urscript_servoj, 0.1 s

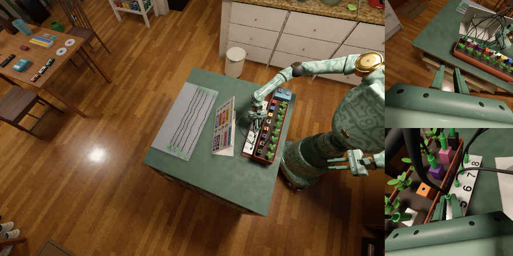R joints 55 44 -66 61 135 -71 -63, 540 -253 957, 15 70 -70, 98 -21 -1, 13. L joints 85 55 -86 144 69 -85 91, 404 122 1167, 62 -34 -71, -48 -88 0, 23. Torso joints 450. Base. Camera 1041 111 2093, -7 -42 -90, -94 34 -9
servoj([0.9582, 0.7715, -1.1484, 1.0711, 2.3592, -1.2390, -1.0956]) # right
rq_move(226) # right
servoj([1.4851, 0.9521, -1.5025, 2.5106, 1.2118, -1.4791, 1.5935]) # left
rq_move(203) # left
set_torso([0.450])
set_base([0.000, 0.000, 0.0000])

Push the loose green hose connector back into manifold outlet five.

servoj([0.9601, 0.7534, -1.1465, 1.0409, 2.3594, -1.2449, -1.1074]) # right
rq_move(255) # right
set_base([0.000, 0.000, -0.0001])
